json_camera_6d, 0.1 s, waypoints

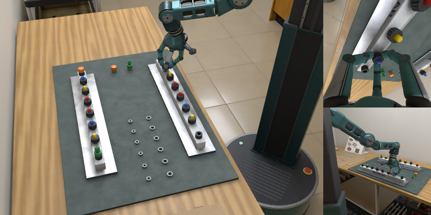R 20 -175 1509, -28 77 58, -90 -1 -43, 23, tips 0 -18 151, 18 10 153, -18 10 153. Base. Camera 1804, 0 -75 -66
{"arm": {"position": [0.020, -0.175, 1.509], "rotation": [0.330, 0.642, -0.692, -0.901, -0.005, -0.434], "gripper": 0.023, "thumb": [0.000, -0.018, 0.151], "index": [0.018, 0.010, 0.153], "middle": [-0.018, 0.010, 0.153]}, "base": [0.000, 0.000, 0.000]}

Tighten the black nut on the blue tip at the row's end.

{"arm": {"position": [0.018, -0.174, 1.508], "rotation": [-0.179, 0.643, -0.745, -0.938, -0.340, -0.068], "gripper": 0.008, "thumb": [0.000, -0.006, 0.146], "index": [-0.002, -0.001, 0.143], "middle": [0.001, 0.000, 0.142]}, "base": [0.000, 0.000, 0.000]}
